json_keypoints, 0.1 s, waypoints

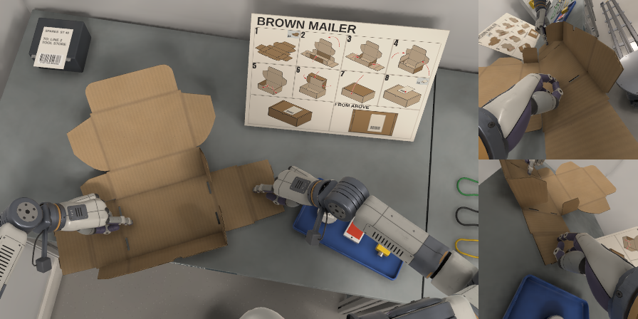R 430 -181 1, 9 9 -99, 73 68 13, 0, tips 32 78 94, 31 112 120, 5 40 64, -10 38 59, -22 37 55. L 488 239 5, 0 -13 -99, 0 99 -13, 0, tips 33 -78 95, 25 -104 123, 5 -40 64, -10 -37 59, -22 -37 55. Camera 129 4 1245, 32 -9 -94, -29 -96 -1
{"right": {"points": [418.6, -191.9, 119.6, 422.4, -188.0, -0.7, 436.9, -174.5, 1.8], "thumb": [32.3, 78.2, 94.5], "index": [30.6, 112.1, 120.4], "middle": [5.2, 40.2, 64.2], "ring": [-10.0, 37.8, 58.7], "little": [-22.0, 37.3, 54.7]}, "left": {"points": [487.7, 254.6, 123.8, 487.9, 248.6, 3.5, 488.0, 228.7, 6.2], "thumb": [32.8, -78.3, 94.9], "index": [24.8, -104.0, 122.9], "middle": [5.2, -40.3, 63.9], "ring": [-9.9, -37.3, 59.0], "little": [-22.0, -37.5, 54.6]}}

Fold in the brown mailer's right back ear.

{"right": {"points": [439.0, -194.5, 116.0, 440.7, -193.1, -4.4, 454.3, -178.6, -2.3], "thumb": [33.0, 78.7, 94.1], "index": [26.2, 106.1, 122.9], "middle": [5.0, 40.1, 65.1], "ring": [-10.0, 37.8, 58.6], "little": [-21.7, 36.4, 54.6]}, "left": {"points": [469.0, 254.8, 116.1, 469.0, 252.3, -4.2, 470.3, 232.4, -2.2], "thumb": [32.8, -78.2, 94.9], "index": [28.9, -95.6, 124.9], "middle": [5.2, -40.3, 63.8], "ring": [-10.0, -37.3, 58.9], "little": [-21.3, -37.8, 54.7]}}
